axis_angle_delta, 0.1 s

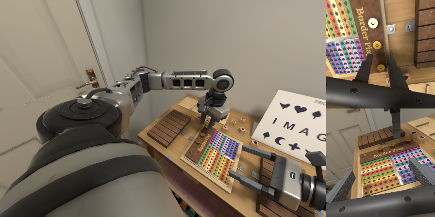R 392 82 85, -18 92 -34, 98 19 0, 110. L 428 251 81, -1 0 -100, 7 100 0, 32. Base. Head 57 38. Camera 87 72 435, 43 66 -62, 84 -54 0

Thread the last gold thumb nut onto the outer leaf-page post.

left position: 1.3 0.5 -0.1; rotation: -0.03 -0.05 1.00 9.0
base: 0.0 0.0 0.0
